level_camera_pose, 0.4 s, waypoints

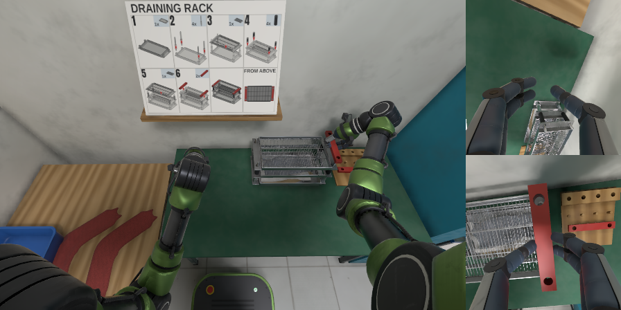R 436 709 546, 0 98 19, 100 0 -2, 20, tips 0 -18 146, 12 19 146, -12 20 146. L -123 652 381, -5 96 26, -16 -26 95, 22, tips 0 20 145, 12 -19 146, -12 -19 146. Base. Head 0 55. Camera 1716, 0 82 57, 100 0 0
R609677386500598519600500498020t500500500i500500500m500500500 L469663345495596526484474595022t500500500i500500500m500500500 B500500500 E500500

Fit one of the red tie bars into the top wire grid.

R610680386499598519600501498005t500516494i500485495m500487496
